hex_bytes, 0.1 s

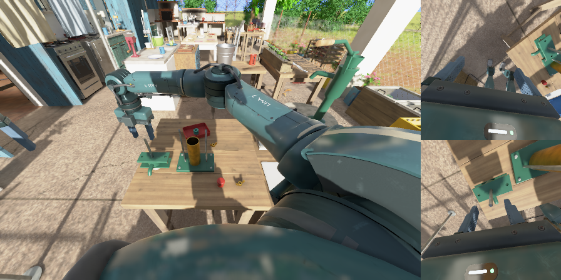R -263 367 414, -1 100 -1, 99 1 -15, 57. L -485 240 201, 0 100 0, 82 0 58, 110. Base. Head -35 43. Camera 569, 0 69 73, 100 0 0

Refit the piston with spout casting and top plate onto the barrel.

8028028C0800800800B64800800800800800800000800800800800800
